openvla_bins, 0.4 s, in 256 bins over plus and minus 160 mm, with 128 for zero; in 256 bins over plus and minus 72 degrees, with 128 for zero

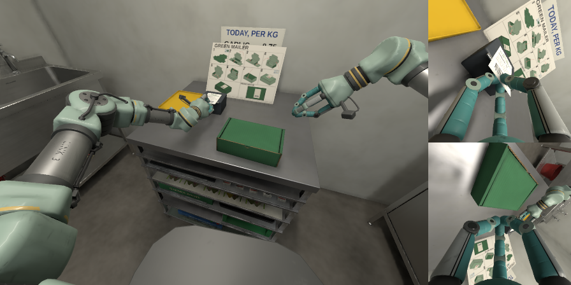R 284 -103 543, -59 41 69, -71 -67 -21, 0, tips 0 -7 147, 6 4 147, -7 4 147. L -31 -194 786, 32 -46 83, 6 -86 -51, 0, tips 0 9 145, 5 -2 145, -5 -2 145. Base. Head 11 41. Camera 1302, 0 -75 -67

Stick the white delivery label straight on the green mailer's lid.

128 128 128 128 128 128 0 128 128 128 128 129 128 128 128 128 123 132 114 128 128 128 71 128 128 128 128 128 128 128 128 128 128 128 128 128 128
